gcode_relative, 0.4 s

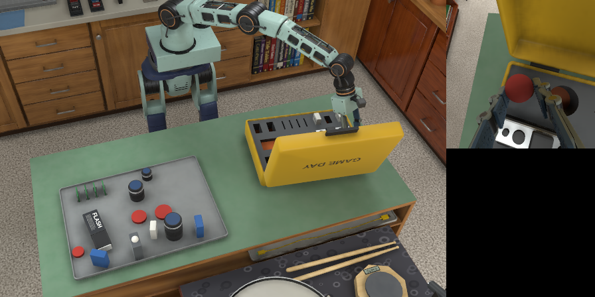R 695 463 1012, 39 17 -91, 39 -92 -1, 43. Base. Camera 1698 -393 2294, -63 23 -74, 32 95 2

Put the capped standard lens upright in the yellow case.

G91 G1 X0.1 Y0.0 Z-9.8 A-0.5 B-0.1 C-0.5 S33.6
